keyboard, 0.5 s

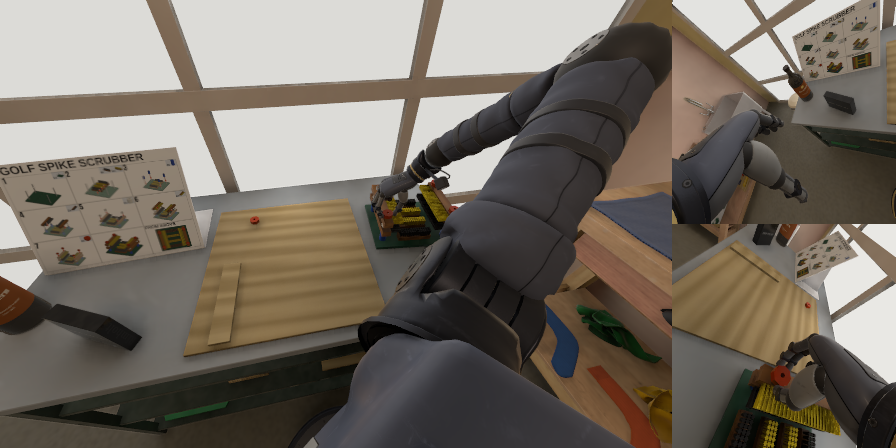R 161 470 528, 0 100 0, -100 0 3, 26, tips 12 26 124, 24 67 125, 6 67 125, -10 40 64, -21 39 59. L -463 141 -108, 0 100 0, 79 0 -61, 96, tips 15 12 123, 21 -106 124, 4 -106 125, -13 -107 122, -28 -104 102. Base. Head -52 44. Camera 603, 0 70 71, 100 0 0

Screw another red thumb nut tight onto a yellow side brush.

R> w1 e46 x17 thumb 2 9 -3 index -1 -6 -1 middle 0 -5 -1 ring 0 0 -3 little 0 1 -3
